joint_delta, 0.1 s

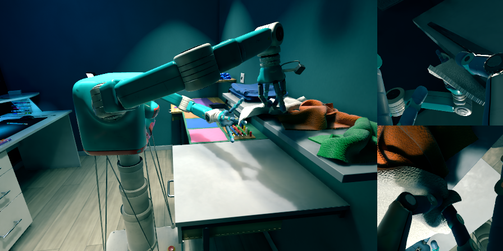R joints 101 52 -72 68 96 -98 -137, 583 -261 1137, 16 -3 -99, -98 9 -16, 2, tips 0 -6 121, 85 0 117, 0 9 122, -81 0 120. L joints 56 27 -63 89 -127 -8 118, 520 -98 1026, 37 -92 15, 89 30 -35, 50, tips 0 32 123, 92 0 112, 0 -31 123, -95 0 110. Torso joints 435. Base. Camera 267 -899 1298, 4 94 -33, 100 -5 -3

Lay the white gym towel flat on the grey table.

R500500500500500500500498t500525480i501500500m500464466r498500499 L500493503497502505495501t500500500i504500496m500500500r498500498 B500500500
